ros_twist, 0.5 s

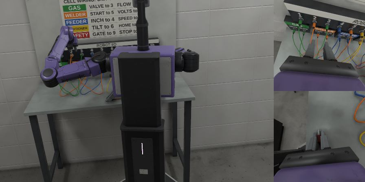R 213 264 818, -25 66 -71, 93 36 0, 15. L 382 529 1106, 69 17 -71, 24 -97 0, 30. Base. Camera -1446 -211 1628, 90 16 -41, 15 -99 -6

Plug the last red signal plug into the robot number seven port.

right_twist: {linear: {x: 0.066, y: -0.027, z: 0.074}, angular: {x: 0.00, y: 0.00, z: -0.28}}
right_gripper: {position: 0.000}
left_twist: {linear: {x: 0.000, y: 0.000, z: 0.000}, angular: {x: 0.00, y: 0.00, z: 0.00}}
left_gripper: {position: 0.030}
cmd_vel: {linear: {x: 0.000, y: 0.000}, angular: {z: 0.000}}
